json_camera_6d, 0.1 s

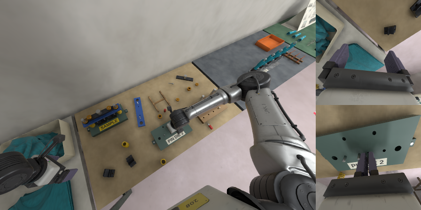R 100 145 647, 0 46 89, 86 -45 24, 6. L -382 250 420, 0 46 89, 90 38 -20, 94. Base. Head -24 62. Camera 700, 0 -46 -89
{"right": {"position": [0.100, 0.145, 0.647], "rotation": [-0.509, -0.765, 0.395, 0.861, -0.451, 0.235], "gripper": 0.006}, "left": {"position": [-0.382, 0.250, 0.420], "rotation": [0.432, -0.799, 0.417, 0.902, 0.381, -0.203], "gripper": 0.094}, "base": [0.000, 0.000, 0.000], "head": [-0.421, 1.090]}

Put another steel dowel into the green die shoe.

{"right": {"position": [0.100, 0.148, 0.653], "rotation": [-0.509, -0.765, 0.395, 0.861, -0.451, 0.235], "gripper": 0.000}, "left": {"position": [-0.382, 0.250, 0.419], "rotation": [0.432, -0.799, 0.418, 0.902, 0.381, -0.203], "gripper": 0.094}, "base": [0.000, 0.000, 0.000], "head": [-0.421, 1.090]}
